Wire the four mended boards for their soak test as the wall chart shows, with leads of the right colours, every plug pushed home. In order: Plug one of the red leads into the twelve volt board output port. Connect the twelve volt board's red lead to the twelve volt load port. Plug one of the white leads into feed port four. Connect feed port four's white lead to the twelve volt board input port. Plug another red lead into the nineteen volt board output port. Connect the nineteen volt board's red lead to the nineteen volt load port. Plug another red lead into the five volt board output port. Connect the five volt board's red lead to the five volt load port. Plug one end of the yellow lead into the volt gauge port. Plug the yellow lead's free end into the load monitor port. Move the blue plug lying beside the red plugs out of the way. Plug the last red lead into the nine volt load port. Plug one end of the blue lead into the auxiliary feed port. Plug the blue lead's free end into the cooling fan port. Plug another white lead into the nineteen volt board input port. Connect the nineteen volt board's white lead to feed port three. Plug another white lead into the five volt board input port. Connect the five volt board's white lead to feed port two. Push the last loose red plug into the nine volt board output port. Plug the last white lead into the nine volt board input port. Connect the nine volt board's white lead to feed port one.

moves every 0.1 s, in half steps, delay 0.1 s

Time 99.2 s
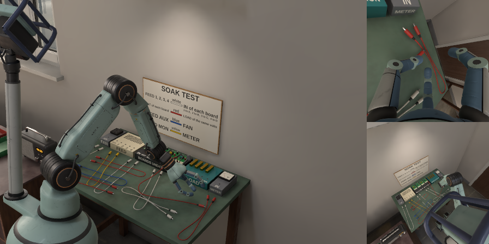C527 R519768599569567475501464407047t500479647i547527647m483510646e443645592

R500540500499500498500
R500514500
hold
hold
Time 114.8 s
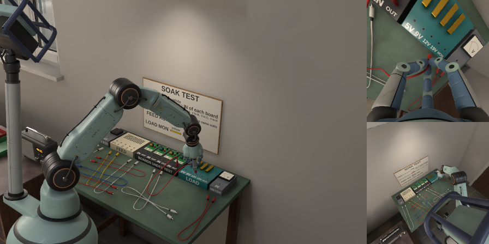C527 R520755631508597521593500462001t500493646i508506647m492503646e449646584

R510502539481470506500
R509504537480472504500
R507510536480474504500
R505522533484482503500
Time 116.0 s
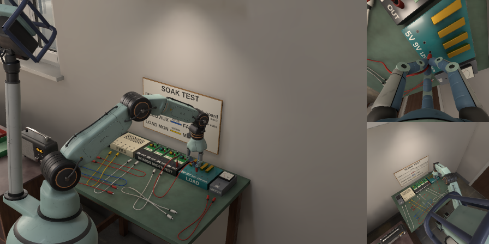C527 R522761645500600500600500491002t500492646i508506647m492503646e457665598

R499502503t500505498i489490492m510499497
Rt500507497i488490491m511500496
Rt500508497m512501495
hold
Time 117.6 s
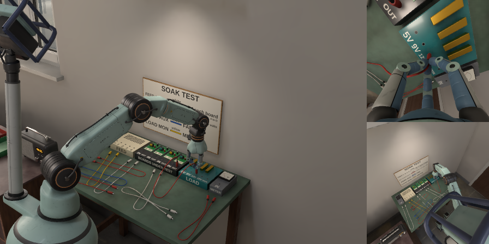C527 R523764645500600500600500491001t500493646i509505647m493503646e458667599

Rt500503497i486493492m505501496
Rt500506497i486494491m507500497
Rt500508497i485494491m507499498
hold
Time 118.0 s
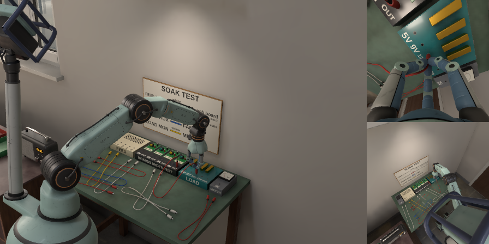C527 R523764645500600500600500491001t500492646i509504647m494504644e458668599

hold
R502508499
R502514499
R499514498
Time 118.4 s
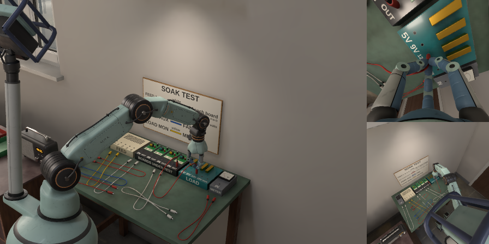C527 R523765645500600500600500491001t500492646i509505647m494505645e458668599

R499514498t500503499i493496497m501497501
R500514500t500504499i490495495m501495501
R500516500t500505498i487494493m502493500
R500518500t500507497i486494492m502492500
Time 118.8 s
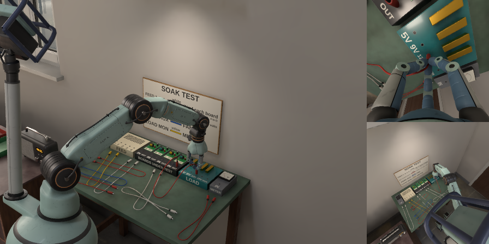C527 R523765645500600500600500491001t500492647i509504647m494504646e458668599

R500518500t500509495i485494491m503492499
Rt500511494i485495491
R500514500
R500516500t500501499i495496498m502507498
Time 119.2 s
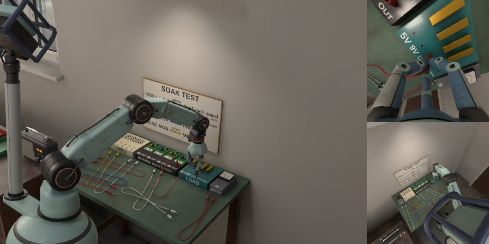C527 R523766645500600500600500492001t500493646i508506646m492499647e459668599

R500516500t500501500i493493498m503506499
R500516500i493492498m504505498
R500518500t500503500i494492498m506505497
Rt500504499i493491497m508505496
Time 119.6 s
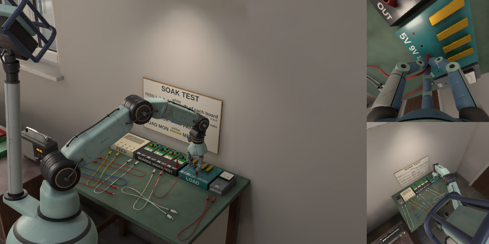C527 R523767645500600501600500491002t500492646i509505647m492503647e459669599

Rt500506498i492491496m510504495
hold
hold
R499504498
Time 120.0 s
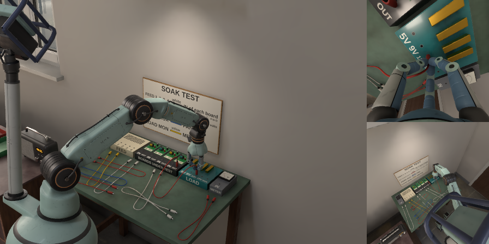C527 R523767645501600501600500491003t500493647i509505647m498510644e459669599

R499492498t500502498i495497497m494490502
R499494498t500503497i492495495
Rt500505496i491495494m496494502
Rt500508495i489495493m496495501
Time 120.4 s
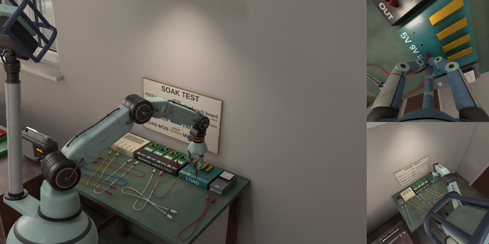C527 R523766645500600500600500491001t500491647i509504647m496505645e458668599

Rt500511494i486495492m497494501
Rt500500497i502503499m492501500
Rt500493497i506504500m493504500
Ri511506503m495507500
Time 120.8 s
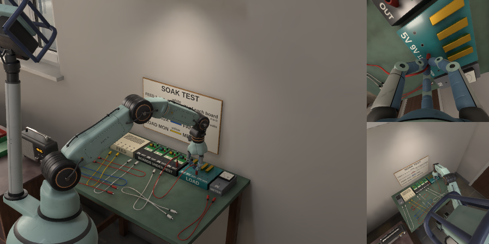C527 R523766645500600500600500491004t500491645i509506646m490503646e458668599

R500498500t500488502i515508506m494507500
Rt500492503i515508505m496504500
Ri516509503m498501500
Rt500499501i516509502
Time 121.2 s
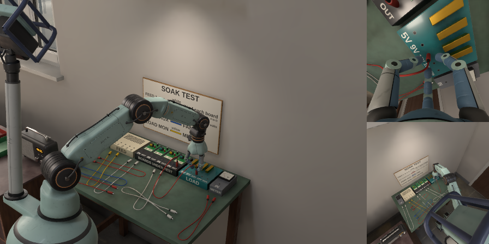C527 R523765645500600500600500491030t500479646i525514651m484510646e458668599

Ri516509502
Ri516509500
Ri513508499
Ri511507498
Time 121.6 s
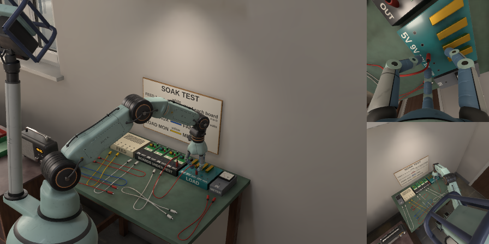C527 R523765645500600500600500491045t500479646i544525653m484510646e458668599

Ri511507497
Ri511506497
R501496502i511506496
R510470513i510506496
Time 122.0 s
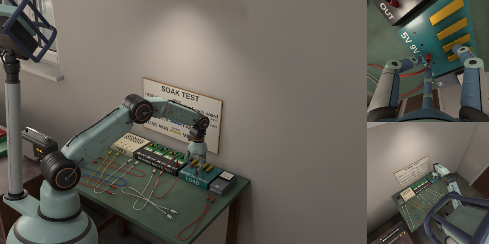C527 R523765645500600500600500491055t500479646i558533650m484510646e458668599

R515440524
R505420522500498500500
R485416515500496500500
R447442508500492500500
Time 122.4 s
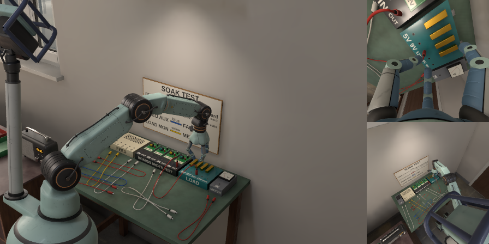C527 R525752649500600500600500492061t500479646i566538647m484510646e458667599

R411474501500486500500
R394494496500484500500
R391502495498484501500
R394504496499484503500
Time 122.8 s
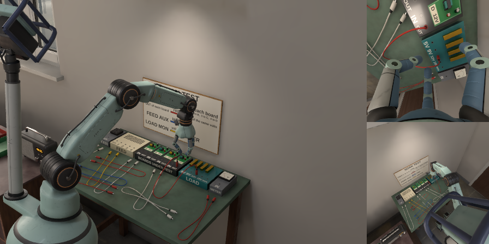C527 R505746649501600501600499503062t500479646i566538647m484509646e446652597

R392504496499482503500
R394504496500480500500
R395508495500480500500
R402526494499480503500
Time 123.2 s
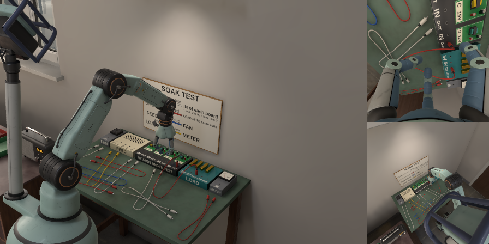C527 R482747648501600501599499517062t500479646i566538647m484509646e433640594

R416550497499482503500
R449578498499486503500
R478594501501492502500
R494588501
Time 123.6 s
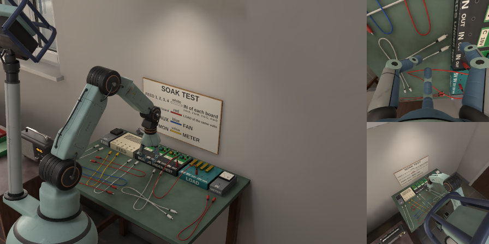C527 R467761648500600500596500529062t500479646i566538647m484509646e428638596

R500570500500498500500
R499542498
hold
hold
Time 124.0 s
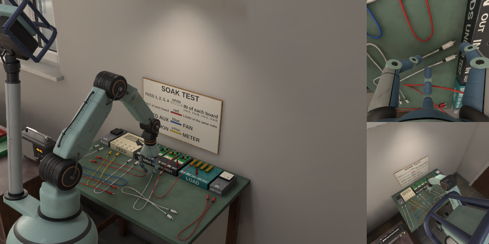C527 R466773648500600500595500530062t500479646i566538647m484509646e432645602

hold
Ri497498500
hold
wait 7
R503520503
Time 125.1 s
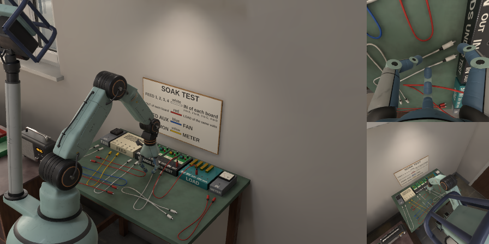C527 R466773648500600500595500530059t500479646i563536647m484509646e432645602

R504536505
R503534503498502501500
R501526502
R501516502
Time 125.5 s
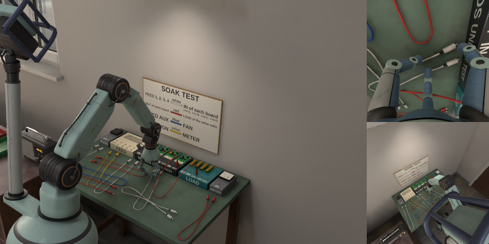C527 R467779648499600499596501529059t500479646i563536647m484509646e434649605

R501510502
R501508502
R500508504
R499506503
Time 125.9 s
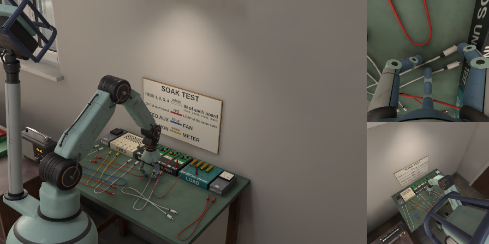C527 R467782649499600499596501529059t500479646i563536647m484509646e435651606

R500504500
hold
hold
Ri498499501
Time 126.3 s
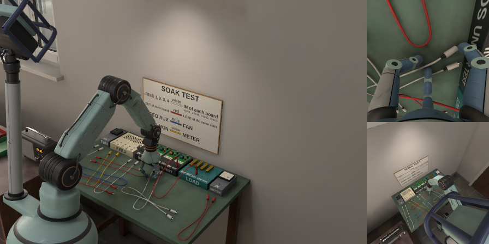C527 R467782649500600499596501529060t500479646i564537646m484509646e435651606

Rt500508501i500500501m506496501
Rt500509501i498499501
Rt500511500i497498501m507496500
Rt500509498i496498500m507496498
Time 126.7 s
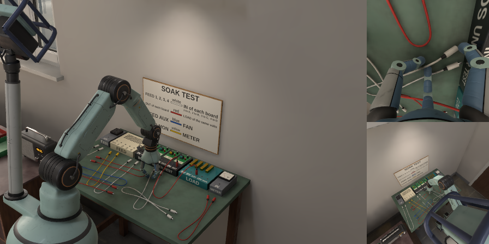C527 R467782649500600499596501529052t500486647i564537647m488507647e435651606

Ri495497500
Rt500503499i495498500
Ri498499500
Ri501501500
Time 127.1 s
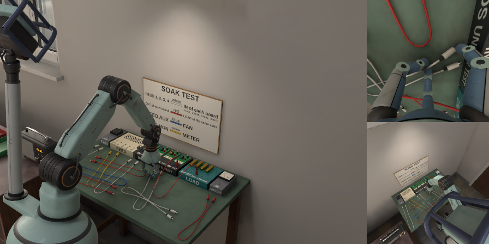C527 R467782649500600499596501529041t500493646i560535647m493504646e435651606

Ri505503500
hold
Ri504502500
Ri501500500
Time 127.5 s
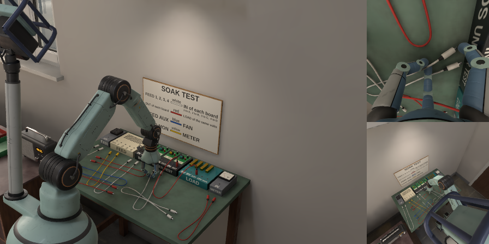C527 R467782649499600499596501529044t500493646i564537646m493505646e435651607

Ri499499500
R500500500501498497500i498499500
R499498498510498487500
R497496497521500478500
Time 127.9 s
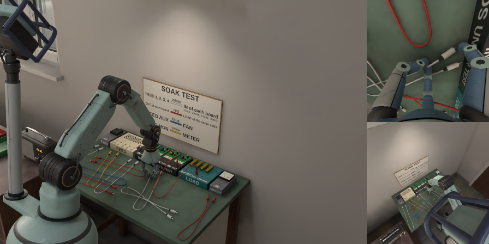C527 R467783649502600500595498530044t500493646i564537647m493505646e435651606

R496494495527502477500
R496496495529502481500
R499496498532500484500
R500496500535500485500
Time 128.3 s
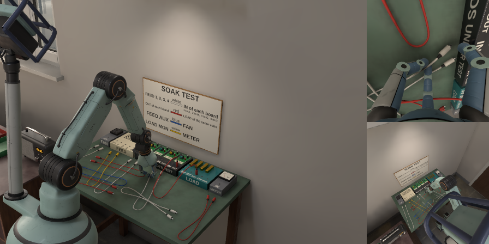C527 R467782649517596521594477526043t500493646i563537647m493505646e432645603

R500498500535500491500
R500498504535498496500
R501498506536496498500
R503500503537496499500
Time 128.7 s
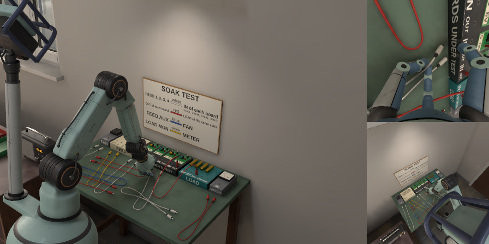C527 R467781650523586545592465519043t500493646i563537647m493505646e433644600

R503502503538494501500
R504502505538492501500
R502504504536490502500
R501504502533490501500
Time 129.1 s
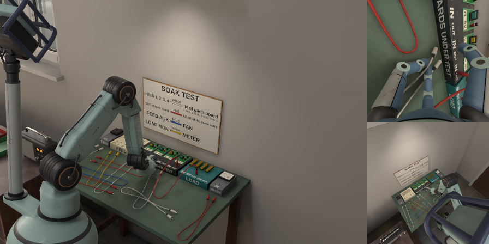C527 R468780652520571568591462513043t500493646i563537647m493504646e441649600

R502502499522494501500
R502500499
hold
hold
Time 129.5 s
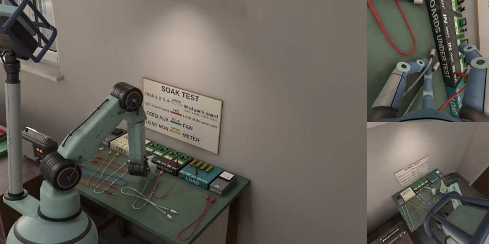C527 R468780652517562577591461512043t500493646i563537647m493504646e448656600

hold
hold
hold
R503500512
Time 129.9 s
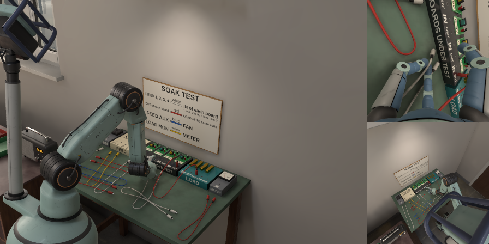C527 R468780652517562577591461512043t500493646i563537647m493504646e448656600

R505500522
R503500516
hold
hold
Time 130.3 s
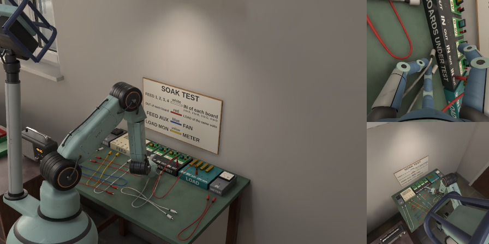C527 R469780655517562577591461512043t500493646i563537647m493504646e447656601

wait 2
Ri489493502
Ri484491503
hold
Ri487493502
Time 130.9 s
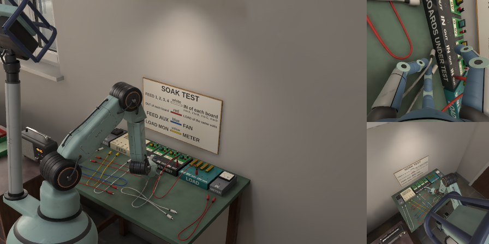C527 R468780655517562577591461512036t500493646i555532648m493504646e447656601

Ri488493501
Ri488493501
Ri489493501
R501500502i489494500
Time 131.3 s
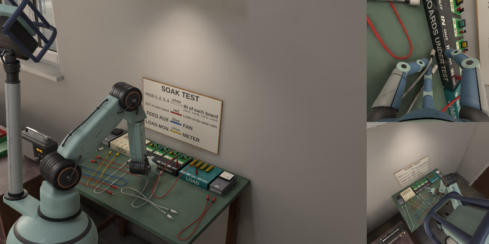C527 R468780655517562577591461512025t500493646i540523650m493504646e447656601

Ri489494500
Ri489494499
Ri489494499
Ri489494498
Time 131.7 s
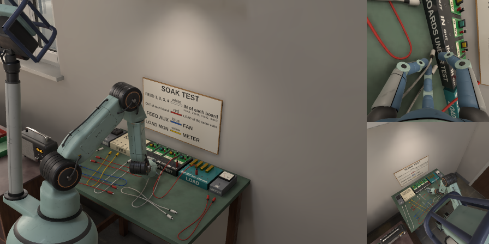C527 R469780655517562577591461512015t500493646i527516650m493504646e447656601

Ri489494498
R500498500i490494498
R500496500i490494497
R500496500i491495497
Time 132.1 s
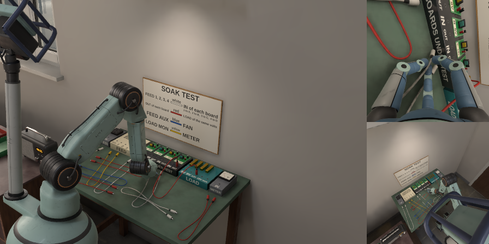C527 R469780655517562577591461512005t500493646i514509648m493504646e447656601

R500496500
R500496500
R499492498497500499500
R496474491488504497500i496497498
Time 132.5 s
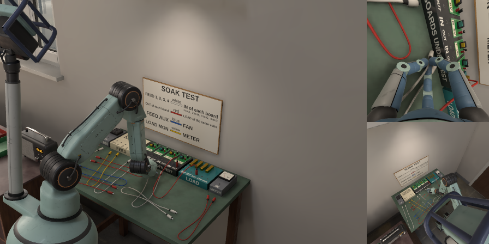C527 R469779655517562577591461512002t500493646i509506647m493504646e447655600

R490452482479510496500
R487428475472514497500
R485414470470518496500
R484408463469522498500
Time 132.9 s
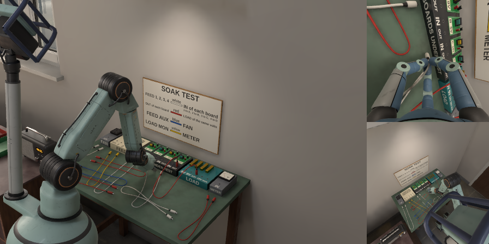C527 R467770651523571567591460511002t500493646i509505647m493504646e435641595

R484408457471524504500
R483410451475526507500
R483418446476528510500
R483428446478528516500
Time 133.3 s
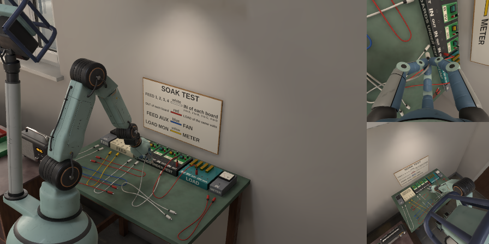C527 R464750641532583546593462504002t500493646i509505647m493503646e415624577

R488434446481528517500
R490440446482530519500
R490446446483530521500
R490448447485528522500
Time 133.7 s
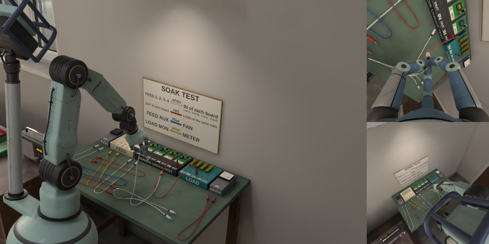C527 R460736629529592528596474488002t500493646i509505647m493503646e403618563

R491448449486528523500
R493446453490526522500
R494440457492520517500
R492424456495512509500
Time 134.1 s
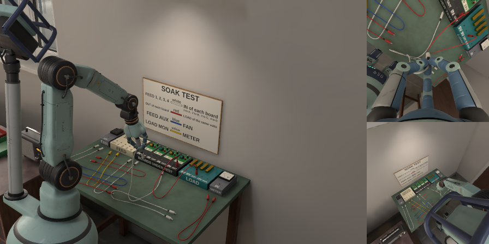C527 R458725618518597515595487470002t500493646i509505647m493503646e397617555

R490410456
R491400463503502497500
R495398474507500491500
R497396484508500488500
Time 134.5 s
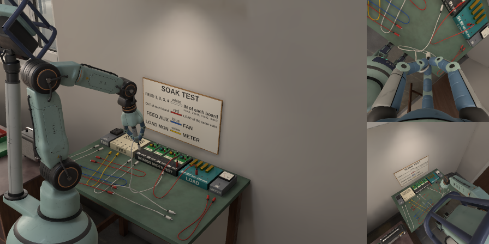C527 R455706609516598514593490466002t500493646i509505647m492503646e385617545

R498396490509500490500
R498394490509500490500
R498392490509502490500
R499394492510502487500
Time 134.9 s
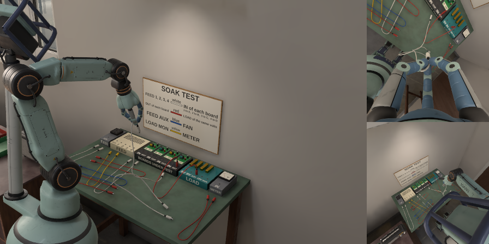C527 R455683606524595521592484465002t500493646i509505647m492503646e374619536

R497396493510500487500
R496396491509500490500
R498396490509500490500
R499396492510500487500
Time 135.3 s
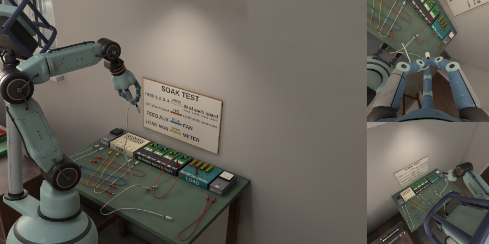C527 R454659604533590527590479463002t500493646i509505647m492503646e368621533

R497398493510500487500
R496396491510500489500
R498398490509500490500
R499398492509500490500
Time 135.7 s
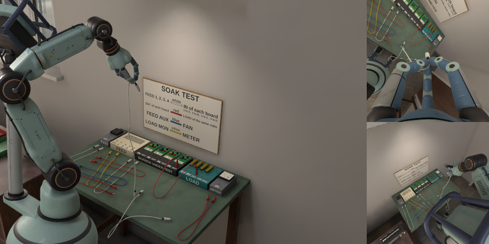C527 R454636602541585534588473461002t500492646i509505647m492503646e366621535

R499398494510500489500
R499398492510500487500
R497402493509500490500
R498416494
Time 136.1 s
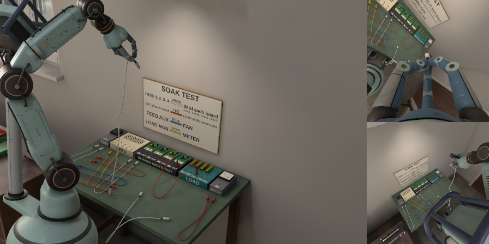C527 R454613601548578540586469459002t500493646i509505647m492503646e367620542

R501434497
R504464498
hold
hold
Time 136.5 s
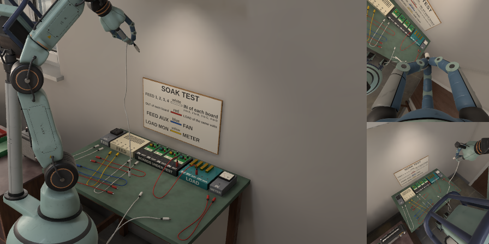C527 R454598600549577541585468458002t500493646i509505647m492503646e374618549

hold
hold
hold
hold
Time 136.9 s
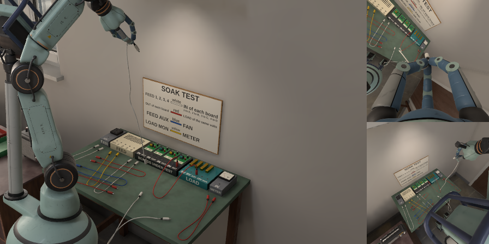C527 R453598600549577542585468458002t500493646i509505647m492503646e374618549

hold
hold
hold
hold
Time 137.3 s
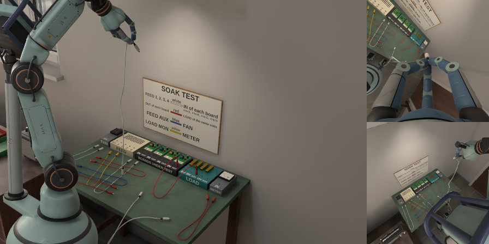C527 R453598600549577542585468458002t500493646i509505647m492503646e374618549

hold
hold
hold
hold
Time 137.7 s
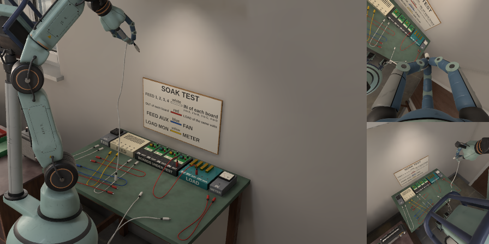C527 R453598600549577542585468458002t500493646i509505647m492503646e374618549

hold
hold
hold
hold
